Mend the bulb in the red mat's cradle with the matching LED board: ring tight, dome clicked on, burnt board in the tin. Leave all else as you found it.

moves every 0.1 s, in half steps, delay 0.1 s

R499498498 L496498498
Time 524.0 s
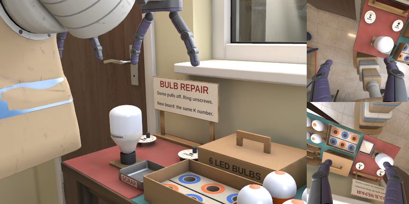C512 R505516437500600500415500553126t500426646i500574647e522435385 L449515491500600500585500447126t500575646i500426647e396439469

B500503497
B501512491
L497498499 B503524482
B505535472
B506545464
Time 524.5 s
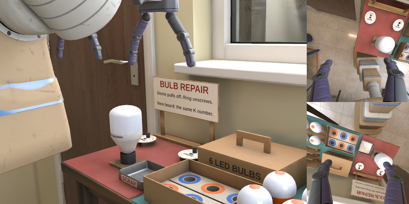C512 R501516438500600500418500557126t500426646i500574647e514435386 L448515495500600500582500443126t500575646i500426647e393439476

B507552459
B508559453
B509563450
B510564450
B510563451
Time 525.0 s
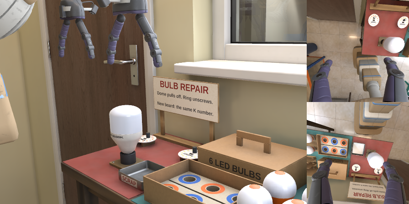C512 R486516445500600500429500570126t500426646i500574647e490435390 L443515510500600500571500429126t500575646i500426647e387439501

R499498499 B509560453
B507554457
B506547462
B505537471
B503527479
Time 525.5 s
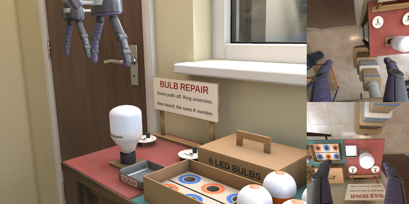C512 R474516454500600500441500580126t500426646i500574647e470435398 L441516524500600500559500419126t500575646i500426647e384439523

B502515488
hold
hold
hold
hold
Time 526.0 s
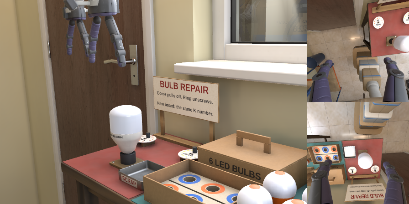C512 R473516454500600500442500582126t500426646i500574647e467435399 L442515525500600500558500418126t500575646i500426647e384439526

hold
R498500503501488498500t500510500i500490500 L496502495501482496500t500489500i500511500
R500504503501474498500t500512500i500488500 L497508485503462492500t500492502i500509503
R499506504501462498500t500509500i500494500 L495516476505440486500t500477505i500535506
R500508507502452497500t500511502i500482503 L496520472505422481500t500499499i500503499e489510532
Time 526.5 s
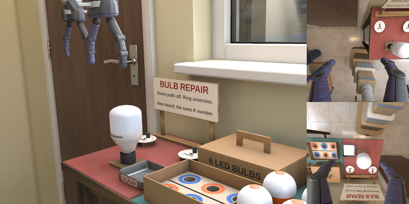C512 R473517455500600500429500571110t500436646i500563647e467436400 L442518523505600503577498436110t500564648i500438649e383440530

R500510510501442496500t500499500i500498500 L494524468498408476500i500497497e488510529
R502512511502434494500t500499499i500499499 L495526464492398471500t500508496i500488495e493518530
R503512510502434494500t500499500i500498500 L496528462487396468500t500500499i500498499e500526530
R503512510501432496500t500523501i500465498 L496528462481398468500t500477502i500535500e505528526
R502514511499432494500t500501500i500500499 L495526464473400467500t500499500i500500499e507530523
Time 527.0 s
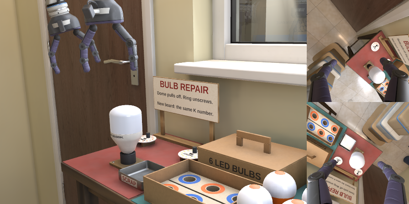C512 R474521458504600503402503517094t500442648i500552649e466435402 L442525513526596510593472523099t500560647i500444648e382445538

R502514511500432493500i500509498 L497526465467402465500t500503499e509530522
R502514511500432493500t500487498 L497528465461404465500i500481498e511532518
R503512510500432493500 L495528464454406468500e512534517
R503512510499430492500 L497528465447408467500e512536517
R502512511499430492500 L498526463441412468500e514536511
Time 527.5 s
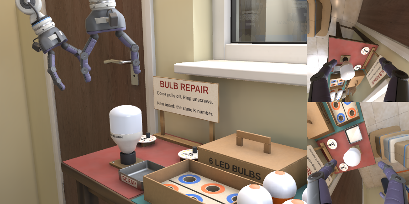C512 R475526462507600506412509454106t500438646i500561647e465435404 L442533504548587507527477593108t500563646i500438647e385453542

R502514511498432493500e506510512 L497526465436416472500e514540511
R503514510497432490500e509512512 L495526466432420474500e516544512
R503512510497432490500e504508511 L495528466425424476500e513552515
R502512511497432490500e509514512 L498528466421428478500
R502514511496430489500e509514512 L501530468416430479500
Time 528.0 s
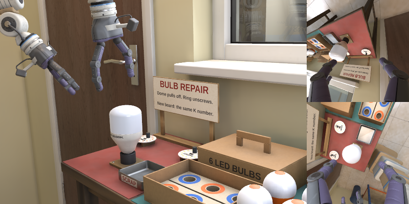C512 R477530465510599509458512410107t500438646i500561647e466437407 L442541494567574496459541581108t500563646i500438647e389465544

R503514510496432489500 L505530471415436480500e493608540
R501512508494440491500e506512512 L505528476419448484500e465634559
R501508508496448492500e508516509 L508524483428460485500e428656568
R501506508498454493500 L509522484435466486500e394678563
R500506507498458493500 L510520490440472487500e369680536
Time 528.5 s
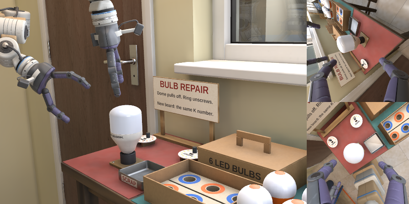C512 R478533468513599511512510401107t500438646i500561647e467439409 L445550488581557483444582509109t500563646i500438647e378501557

R499506504496462492500 L512516497447478487500
R500506503496464492500e507512508 L516514502448480486500
R502510504496460492500 L520520500435478486500
R504518508496450492500 L526530495414476485500
R506524512494450491500e508520519 L529536495401478485500
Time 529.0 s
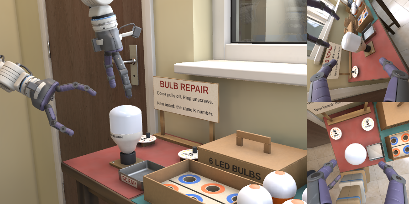C512 R479537470515598513550504414107t500438646i500561647e467441411 L450557486589536473455572447109t500563646i500438647e354532553

R506532515495466494500e516534522 L528536493396486488500
R506540515498480496500e517540523 L534538488395492493500
R504540511500490497500 L546534482408500495500
R501538506 L555526477427504497500
R500536500 L561514473458502499500
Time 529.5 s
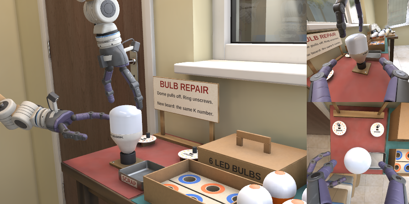C512 R480547474516598513566499425107t500438646i500561647e471449417 L461566482592503462461506408109t500563646i500438647e353545539

R498532499e517532508 L562506472486500499500e558508456
R498526499e516530505 L558502474
R500518497500500500500e512524504 L554498476
L550498478
L535498484
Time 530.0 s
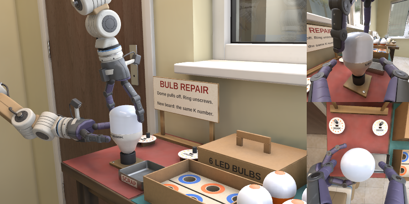C512 R480554474516598513566500425107t500438646i500561647e474455418 L477567475592499461461500408109t500563646i500438647e366546528

L516498492
hold
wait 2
R498498499
L496496499
R496496499 L496494499
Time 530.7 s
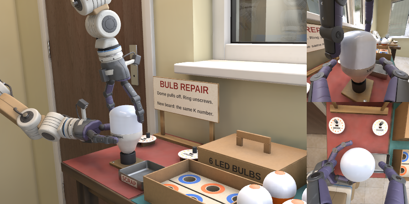C512 R480554474516598513566500425107t500438646i500561647e474455418 L479567474592500461461500408109t500563646i500438647e368546526

hold
hold
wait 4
R498506499t500507500i500495500 L498496499t500487500i500511500
R498514499 L500494500t500486500
R498518499i500495500 Li500511500
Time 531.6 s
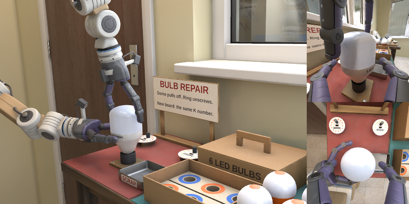C512 R480555474516598513566500425102t500441646i500559647e474456419 L479567474592500461461500408098t500557646i500442647e368546527

R498516499t500503500i500493501 Li500511500
R498508499t500520500i500468499 L497496500t500498500i500511500
Rt500502501i500491501 Lt500497500
Rt500520499i500470496 Lt500498501i500512500
Rt500494499i500510499 Lt500476498i500540491
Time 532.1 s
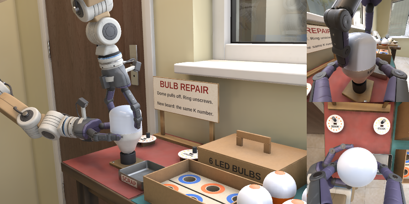C512 R480558474516598513566499425080t500449647i500546648e474458419 L479566475592500462462500408080t500550646i500453647e368546527

Rt500493499i500512499 Lt500457490i500562474
R497498500t500491498i500514498 Lt500451486i500566468
Rt500496499i500507499 Lt500448483i500568463
Rt500501500i500501500 Lt500446481
Ri500497501 Lt500447481
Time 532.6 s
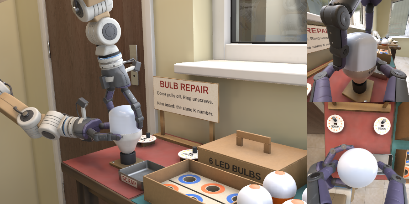C512 R480558474516598513566500425098t500443645i500557646e474458419 L479566475592500461461500408076t500548646i500456646e368546527

hold
Ri500498500
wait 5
R496494499t500511500i500488500
hold
Ri500488500
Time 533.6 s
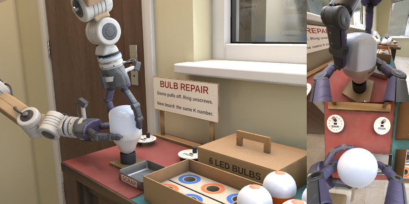C512 R480558474516598513566500425084t500450646i500550647e474458419 L479566475592500461461500408076t500548646i500456646e368546527

R497500498t500499500i500494500
Rt500510500i500478498
R498498499t500521498i500463493
R497486500t500526497i500459491
R497476500t500530495i500458489
R497468500t500530495i500458489
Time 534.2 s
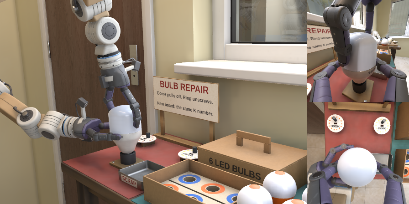C512 R480557474516598513566499425076t500453646i500545646e474457419 L479566475592499462462500408076t500548646i500456646e368546527

R497464500
R497470500i500457489
R497476500 Lt500448482i500569462
hold
hold
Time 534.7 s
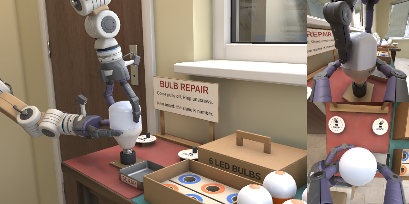C512 R480554473516598513565499424075t500454646i500545647e474456418 L479564475592498462462501408076t500548646i500456646e368546527

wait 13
R496484502
R496498502
R497512500
R497508500
hold
hold
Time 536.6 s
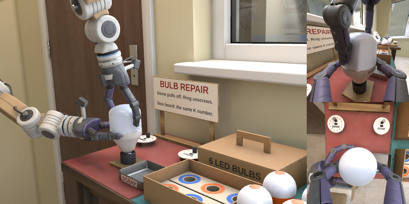C512 R480557474516598513566499424075t500454646i500545647e474457419 L479566475592499462462500408076t500548646i500456646e368546527

R498496499t500524496i500460490
R498498499t500519498i500467494
Rt500515499i500473496
Rt500512499i500477497
R497492500t500511499i500479497
R497488500t500510499i500482498
